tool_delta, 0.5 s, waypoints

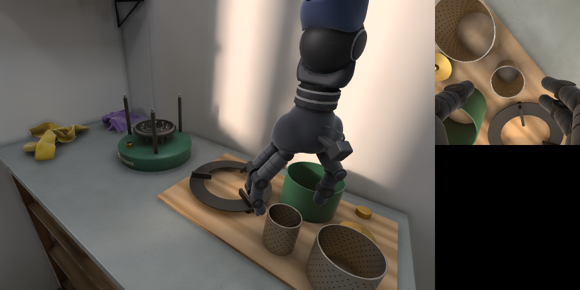R 151 266 321, 0 100 0, -99 0 -13, 102, tips 0 -63 176, 15 61 178, -15 61 178. Camera 1239, 3 45 89, 100 -6 0

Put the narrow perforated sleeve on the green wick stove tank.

R498499552500500500489t500505500i500494500m500494500
